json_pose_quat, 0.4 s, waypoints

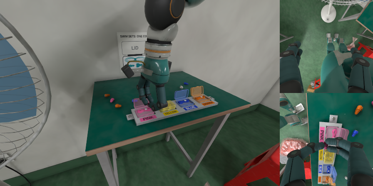R 327 -262 53, 7 2 -100, 95 -32 6, 4, tips 0 -13 130, 12 7 130, -12 9 131. L 258 169 317, 0 0 -100, 0 -100 0, 126, tips 0 75 145, 12 -74 147, -12 -74 147. Base. Head -45 31. Camera 171 -64 247, 61 -61 -51, -71 -71 0
{"right": {"position": [0.327, -0.262, 0.053], "rotation": [0.010, 0.812, 0.582, 0.035], "gripper": 0.004, "thumb": [0.000, -0.013, 0.130], "index": [0.012, 0.007, 0.130], "middle": [-0.012, 0.009, 0.131]}, "left": {"position": [0.258, 0.169, 0.317], "rotation": [0.000, 1.000, 0.002, -0.002], "gripper": 0.126, "thumb": [0.000, 0.075, 0.145], "index": [0.012, -0.074, 0.147], "middle": [-0.012, -0.074, 0.147]}, "base": [0.000, 0.000, 0.000], "head": [-0.786, 0.540]}

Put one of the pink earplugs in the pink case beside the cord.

{"right": {"position": [0.330, -0.263, 0.036], "rotation": [0.016, 0.812, 0.582, 0.040], "gripper": 0.001, "thumb": [0.000, -0.012, 0.129], "index": [0.012, 0.008, 0.130], "middle": [-0.012, 0.007, 0.130]}, "left": {"position": [0.259, 0.169, 0.317]}}
